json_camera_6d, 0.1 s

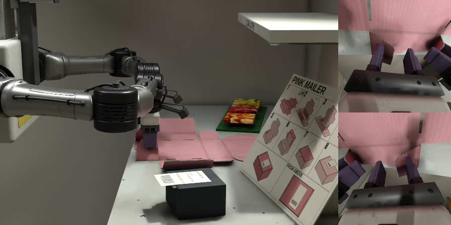R -58 77 1672, -2 87 49, 7 49 -87, 46. L -67 49 1790, 2 100 -7, 6 -7 -100, 46. Base. Camera 502, 0 -98 -22
{"right": {"position": [-0.058, 0.077, 1.672], "rotation": [0.998, -0.018, 0.067, 0.068, 0.486, -0.871], "gripper": 0.046}, "left": {"position": [-0.067, 0.049, 1.790], "rotation": [0.998, -0.019, 0.066, 0.064, -0.067, -0.996], "gripper": 0.046}, "base": [0.000, 0.000, 0.000]}

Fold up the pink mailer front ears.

{"right": {"position": [-0.023, 0.058, 1.657], "rotation": [0.998, -0.020, 0.067, 0.069, 0.441, -0.895], "gripper": 0.074}, "left": {"position": [-0.034, 0.025, 1.801], "rotation": [0.998, -0.021, 0.065, 0.065, -0.009, -0.998], "gripper": 0.074}, "base": [0.000, 0.000, 0.000]}
